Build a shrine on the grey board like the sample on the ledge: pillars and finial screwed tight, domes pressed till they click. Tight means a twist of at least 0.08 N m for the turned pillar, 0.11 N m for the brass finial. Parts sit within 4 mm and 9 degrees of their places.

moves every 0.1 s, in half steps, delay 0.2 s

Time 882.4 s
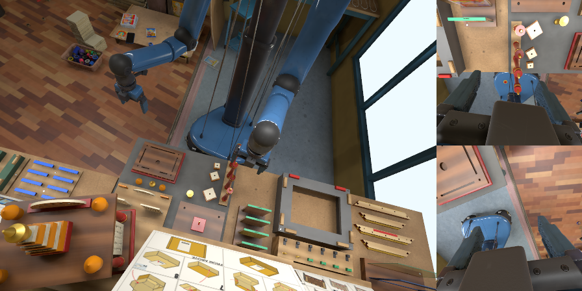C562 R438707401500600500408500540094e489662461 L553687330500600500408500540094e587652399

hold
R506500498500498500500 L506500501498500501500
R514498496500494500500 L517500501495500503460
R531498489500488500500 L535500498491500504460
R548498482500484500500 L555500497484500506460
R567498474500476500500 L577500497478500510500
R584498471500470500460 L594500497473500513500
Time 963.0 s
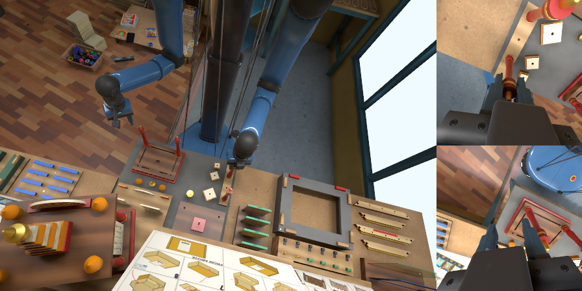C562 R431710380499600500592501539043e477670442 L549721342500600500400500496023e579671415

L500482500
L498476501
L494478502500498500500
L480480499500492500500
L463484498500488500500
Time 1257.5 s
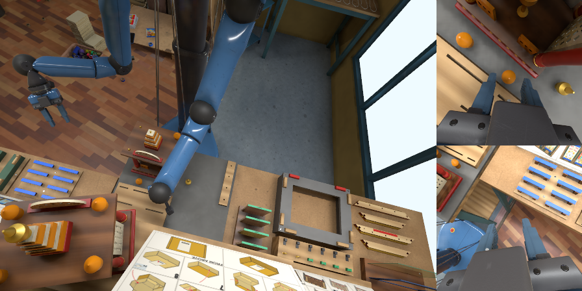C562 R367713377526582449411500455044e420687443 L471746324489593535596500530044e511667372

L500500500
L499508503
L498518508
L496530512
L496536515
L496530512
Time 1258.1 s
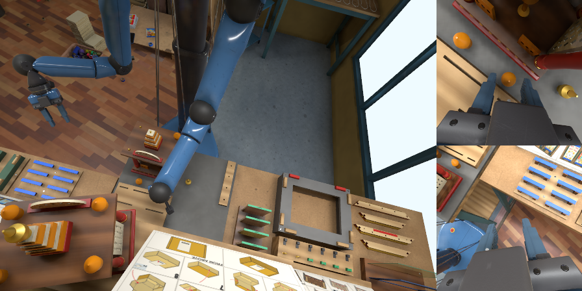C562 R367713377526582449411500455044e420687443 L471749325489593535595500530044e510667372

L497520507
L499508503
hold
hold
L500500500500500500460
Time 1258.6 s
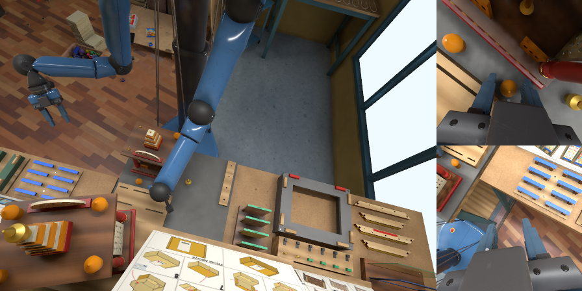C562 R367713377526582449411500455044e420687443 L470755328489593535595500530044e509666372

L500500500500500500460
L500498500500500500460
L501498502500500500461
hold
L500500500
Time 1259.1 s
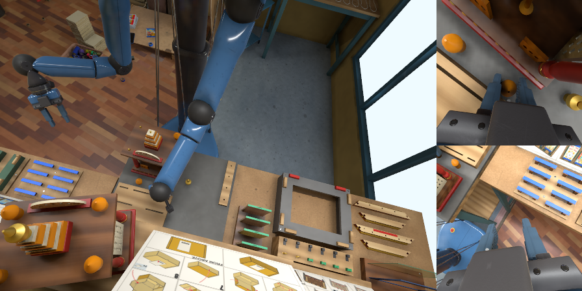C562 R367713377526582449411500455044e420687443 L470755328489593535595500530028e509666372

L499498498
L499488498
L497474499
L493454500500494500500
L483434499502488499500
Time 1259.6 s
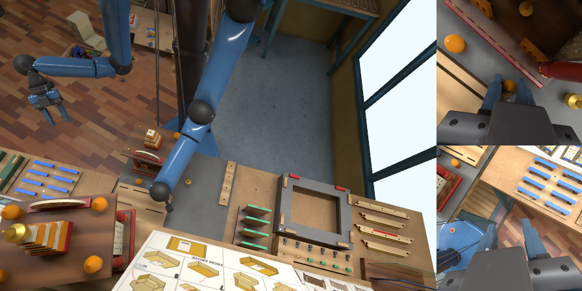C562 R367713377526582449411500455044e420687443 L470753327489593535595500530027e510667372

L468422499503478501500
L455416497503470501500
L446418498503466501500
L444424499503464501500
L446430502503464501500
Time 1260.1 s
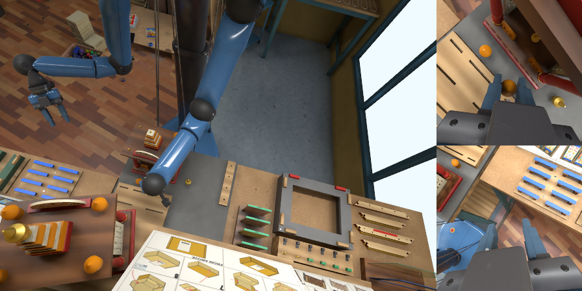C562 R367713377526582449411500455044e420687442 L462733327482593533588500548027e511671377

L448432506503464501500
L452434511500464500500
L454438514500464500500
L458444521503464501500
L465446526503464501500
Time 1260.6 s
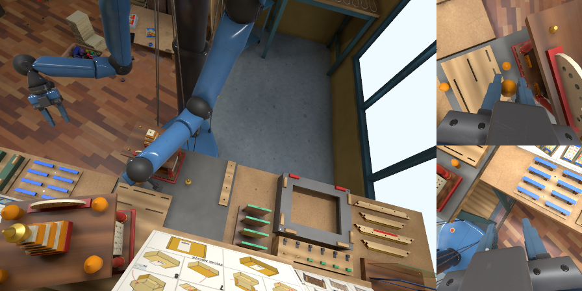C562 R367713377526582449411500455044e420687442 L448714328472593525566500575027e507671380

L469450533500464500500
L475456538500464500500
L481462547501464502500
L487466552500464500500
L496474558500464500500
